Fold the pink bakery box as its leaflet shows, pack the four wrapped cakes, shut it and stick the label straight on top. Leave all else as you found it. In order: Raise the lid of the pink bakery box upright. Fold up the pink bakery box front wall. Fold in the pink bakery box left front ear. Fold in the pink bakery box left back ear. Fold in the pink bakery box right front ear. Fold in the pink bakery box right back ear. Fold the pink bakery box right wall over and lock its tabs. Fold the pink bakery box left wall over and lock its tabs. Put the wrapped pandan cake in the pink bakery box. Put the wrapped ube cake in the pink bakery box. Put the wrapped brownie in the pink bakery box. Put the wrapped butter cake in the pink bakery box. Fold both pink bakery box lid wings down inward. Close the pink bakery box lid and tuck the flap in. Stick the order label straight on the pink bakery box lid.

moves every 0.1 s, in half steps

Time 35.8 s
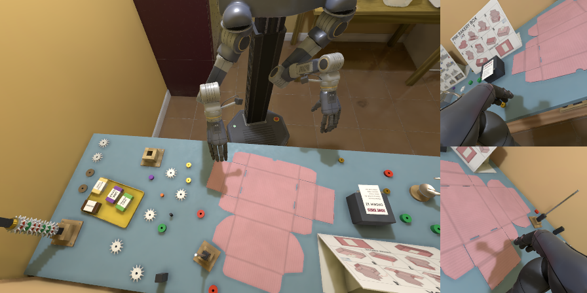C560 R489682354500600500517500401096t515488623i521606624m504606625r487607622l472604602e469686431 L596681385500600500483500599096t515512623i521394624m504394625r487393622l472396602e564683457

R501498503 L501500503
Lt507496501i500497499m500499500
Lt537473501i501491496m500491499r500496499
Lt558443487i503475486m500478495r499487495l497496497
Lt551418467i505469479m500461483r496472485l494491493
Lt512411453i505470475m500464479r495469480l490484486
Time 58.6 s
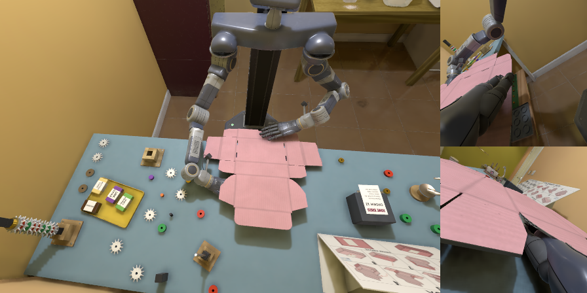C560 R500730319540591490585459465028t556604574i527641600m505653602r483645598l460622587e458695406 L562732398476597498597524507030t555396574i527357597m505346601r480350589l460376584e649710453

L498468499502498501500l499500501
L496456492501496503500r501503505l500501502
L491458482499492504500l501501501
L480466458500482507500m500500501
L465476426499470509500
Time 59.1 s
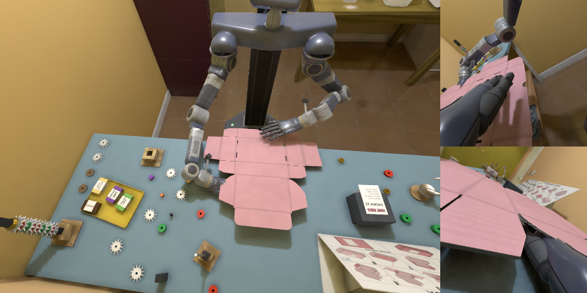C560 R500730319540591490585459465028t556604574i527641600m505653602r483645598l460622587e458695406 L560722392472596496595528514029t555396574i527357597m505346601r482355597l460378586e648711445

L451490412502460508500
L440508417512454508500
L449520439513462506500
L474528471505480503500
L492536490499492502500
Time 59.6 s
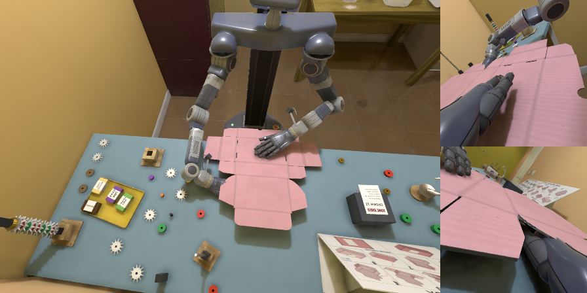C560 R500730319540591490584459465028t556604574i527641600m505653602r483645598l460622587e458695406 L547725374469595494584530546029t555396574i527357597m505347602r483355597l460377585e639716434

L499542497r499500500
R513490506504498493500 L500538500501498498500m499500500
R530480513514492483500 L502528501m499502502
R542462521524486478500
R545444530535480480500 L502514504m499504504r499503503l500501502
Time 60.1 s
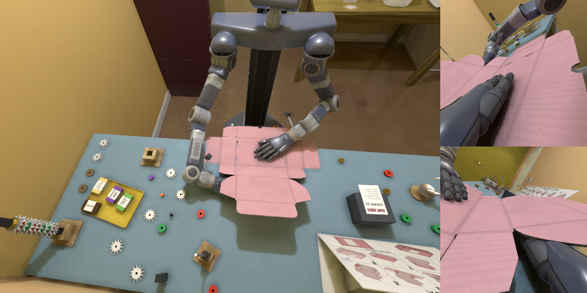C560 R505726322550587502582454465028t555604575i527641600m505653602r483645598l460622587e461692403 L547730373467594491582534547031t555396574i527356596m505344598r483352594l460376583e636719440

R535432541539478488500 Lm499504505r499504504
R522424551537480498500 Lr499505505
R509424559533484508500 Li499502502
R500428565529490514500t504499498e467490509 Lm499506507r498506507l499502502
R499436569524494518500t505499499 Lr498507508
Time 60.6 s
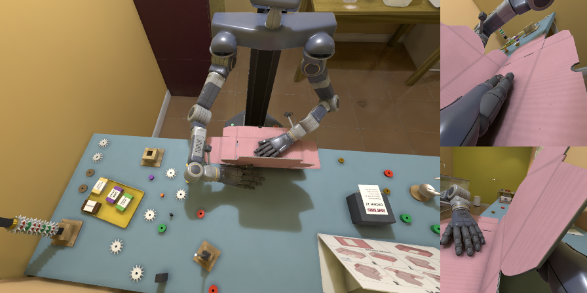C560 R510706337546580538587466464027t552605575i527641600m505653602r483645598l460622587e460686399 L547730373466594491582534546031t555396574i527356596m504344599r483353594l460376584e636719440

R502450573520496516500t506498499 Li500502503m500507507r499507508l500502502
R503468574516498513500t504499499 Lm500507508r499505506l500503503
R505482578512500511500t505498500 Lm500507508r499505507
R507494579509500508500t503499500e471536543 Lr499506507
R508502578506500506500e476534544 Lm500507508r499507508l501502503
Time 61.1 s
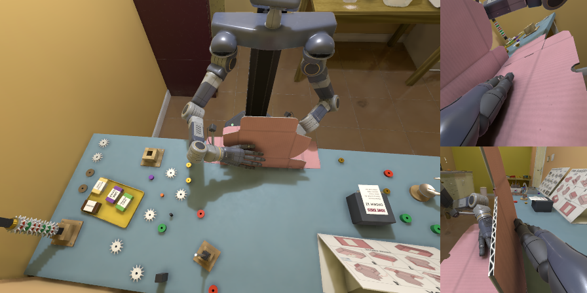C560 R511698359536579550591483462028t555604573i527641600m505653602r483645598l460622587e451692409 L547730373466594490582535546030t555396574i527356597m504345600r482353596l460377585e636719440

R507514572501500506500t503499501e484538545 Lm500508508
R505532564497498505500e490544547 Lr499506507
R504544551491496503500t503498501e496542545 Lm500508508
R504546534484494502500t503498501i500502497e500536539 Li500501501r499507507
R503536521487496501500t499500500 Lm500508509
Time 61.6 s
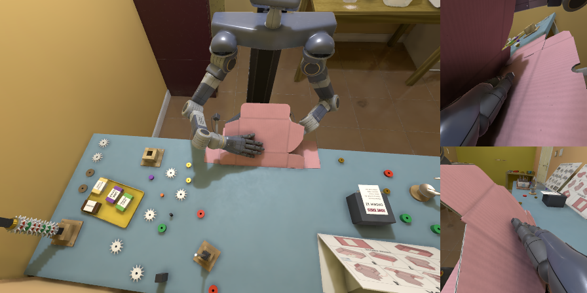C560 R512707374532583546592484464030t559602574i527642599m505653602r483645598l460622587e448704422 L547730373466593490582535546029t555396574i527357598m504346601r482354597l460378586e636719440

R502518508 Li500500499
Rt497501500i499501498 Lr499507507
R502502501501498503500t498501500i499501498
R502502501i498501498m499499501
R500488493505500503500i498501497
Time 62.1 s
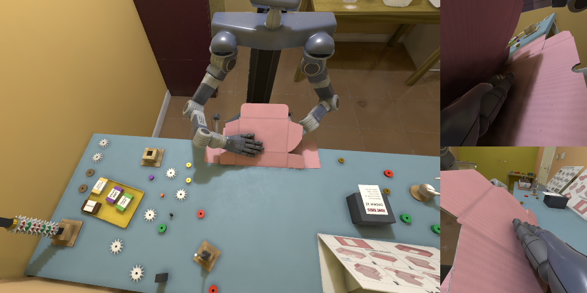C560 R512709375532584543592482465030t556604574i527644597m505654601r483645598l460622587e449706424 L547730373466593490582535546029t555396574i527357597m504346601r482355597l460378586e636719440

R500460478513502502500i498500497 Lm500509509l500502501
R499446458517504499500 Lr499507508
R497448440511502498500i500501496 Ll500501500
R494462426503500495500i501500500 Lr499508508l500501501
R492476415498500496500i501501501e519442443 Ll501502502
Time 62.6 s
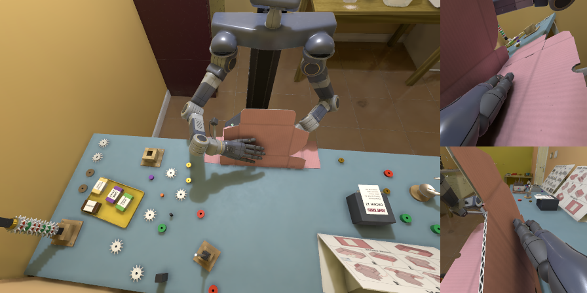C560 R511698362535579551591484462030t556604574i526644594m504653602r483645598l460622586e451694411 L547730373466593490582535546029t555396574i527357597m504346601r482355597l460378585e636719440

R480488415491500496500e518440447 Lm500509509
R462498419484498499500i501499502e516444458
R434506434478498500500e504450472 Lm500509509
R399508449472498503500i500499501
R377508471469498506500 Ll500501502
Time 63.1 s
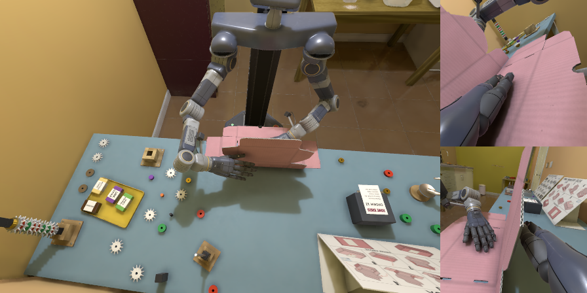C560 R496698341535585538592477467029t555604574i527643597m504653602r483645598l460622586e453679401 L547730373466593490582535546029t555396574i527357597m504347602r482355597l461379586e636719440

R372508494471498504500 Lr499508508
R371508510471496504500 L502510504
R368508520468494505500e452482533 L502498504l500499500
R381510534465492505500e447496546 L508482503504504493500
R407510553467492507500e446522563 L514462500502508494500r499506507l500499498
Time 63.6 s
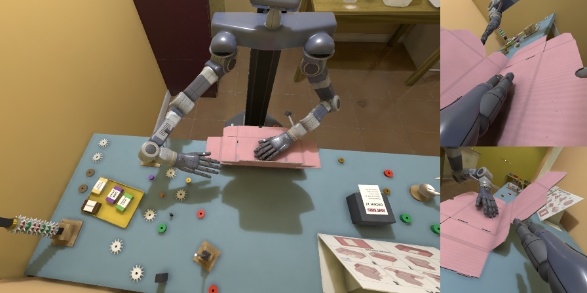C560 R460701343531594512594473478029t556604574i527643597m504653602r483645598l460622586e440675410 L547727373467594491582533546027t555396574i527357597m504351607r482360602l460378586e637718438

R440510575471492504500e450548582 L517456499499512494500m500505505r500504504l500499499
R472512596478490504500e452554600 L514468500497512498500m500495495r501495495
R494510585486490503500e465536585 L510484499497508501500m500492492
R503504543e485512540 Lm500492492r500493493l500500499
L503500499500502500500r500496496l500499499
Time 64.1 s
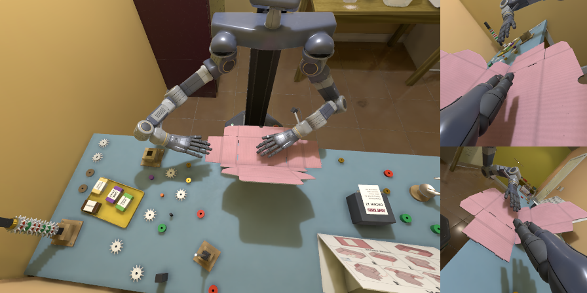C560 R452703361527596496596472490029t556604574i527643597m504653602r483645598l460622586e429686431 L550720372468594492586533538028t555396574i527357597m504348604r482357600l460377585e641714432

R503500499 L503502499
Ll500499499
Ll500499499
hold
B499500500
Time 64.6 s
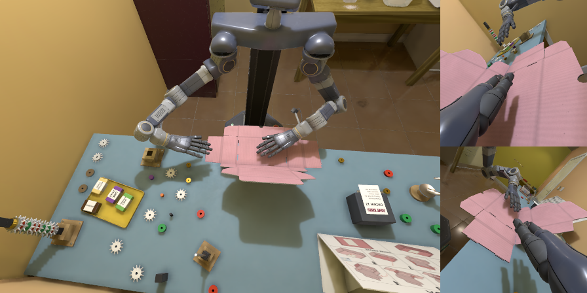C560 R452703361527596497596472490029t556604574i527643597m504653602r483645598l460622586e429685431 L550721372468594492587533538029t555396574i527357597m504347602r482355597l460376584e641713432

B490500500
B476501500
B462501499
B454502499
B455502499
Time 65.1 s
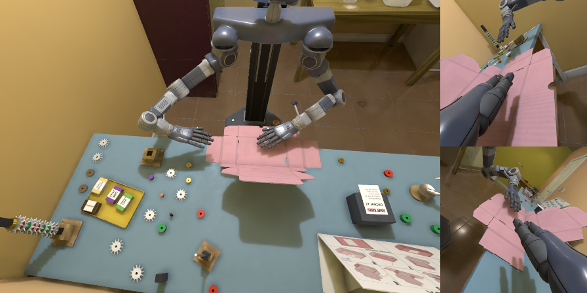C560 R454703377527596497596472490029t556604574i527643597m504653602r483645598l460622586e431686446 L552720387468594492587533538029t555396574i527357597m504347602r482355597l460376584e643714447

B464501499
B480500499
R500506493
hold
hold
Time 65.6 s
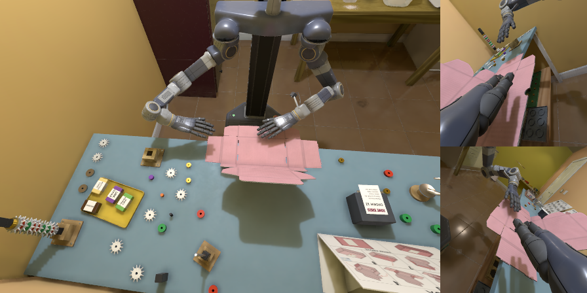C560 R455704386527596497596472490029t556604574i527643597m504653602r483645598l460622586e433685456 L553721396468594492587533538029t555396574i527357597m504347602r482355597l460376584e644713456

hold
hold
hold
hold
hold
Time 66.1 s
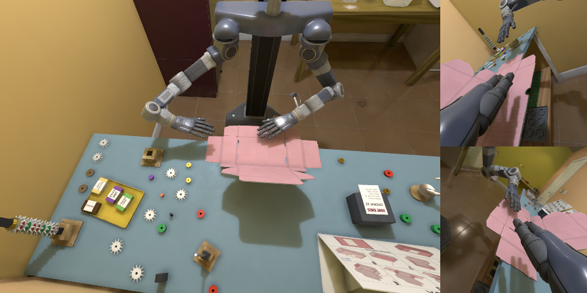C560 R455704386527596497596472490029t556604574i527643597m504653602r483645598l460622586e433686456 L553721397468594492587533537029t555396574i527357597m504347602r482355597l460376584e644713456

hold
hold
R539518471499498497500 L527506532495514504500
R578538441498494496500 L547512563491526506500
R598544440499494497500 L549516567491528511500
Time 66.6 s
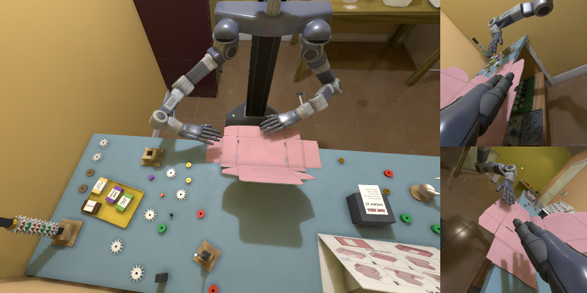C560 R466709378529596497595470493029t556604574i527643597m504653602r483645598l460622586e436687451 L559722405464593492589537525029t555396574i527357597m504347602r482355597l460376584e645715466

R601542450501498496500e537518460 L543522565491528513500
R605542462499500494500e535524473 L533530566493528517500e495502583
R609540474498500496500 L523540563497526519500e506488567
R612538481498500496500 L513550552498524521500e519478544
R612536484498500496500 L507560536500520522500e524478518
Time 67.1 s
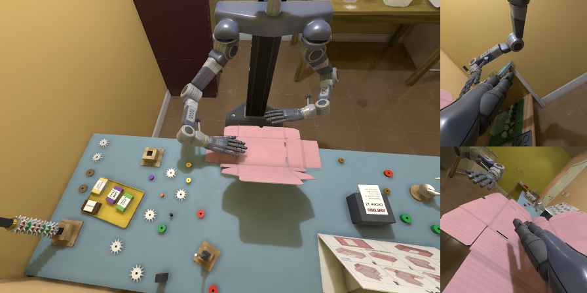C560 R496721369533594498594467493029t556604574i527643597m504653602r483645598l460622586e447694443 L565733421446584498584554501029t555396574i527357597m504347602r482355597l460376584e646714487

R607528485499502497500 L496564514502514518500e512492493
R595522487 L487560494502508516500e490512479
R580520491498504499500 L485540480
R563518496498506499500 L488520468501502503500
R534522499 L494506448500502500500
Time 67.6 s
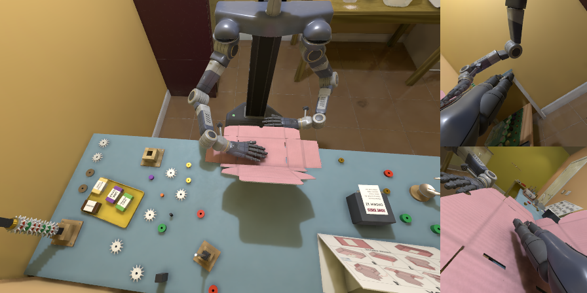C560 R518727366534594497594466490029t556604574i527643597m504653602r483645598l460622586e456700439 L562744416438579503579562497029t555396574i527357597m504347602r482355597l460376584e645716481

R510528499499502502500 L497498436
R497526501 L496484452503496495500
R498518503499500502500m500499501 L498466474508490488500
Rr500499501 L503438492509486479500e541466479
R498510503m500496504l500501499 L504416498506482470500
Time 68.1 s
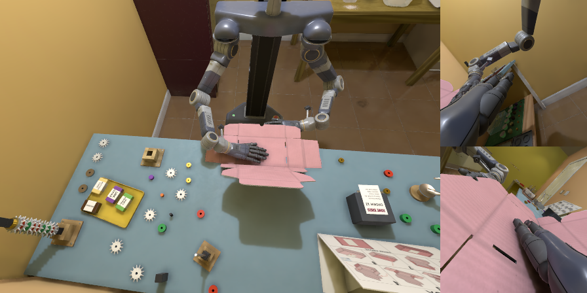C560 R519730366535594495593465490032t556605573i526647593m504657598r482647595l460623586e457702440 L563735407448586503585551507029t555396574i527357597m504347602r482355597l460376584e648713470

Rm501496505l500502498 L501414484489486466500
Ri501497504r500497503 L499422466471494468500
Rt500497505i500494508m500494507l499502497 L498440448459502475500l500501501e524450432
Rt501496507i501493509m501495506 L500456432454510479500l498500499e512456431
Rt502496507i503494507m502494507r500498502 L500470418452514482500l496498497e501466433
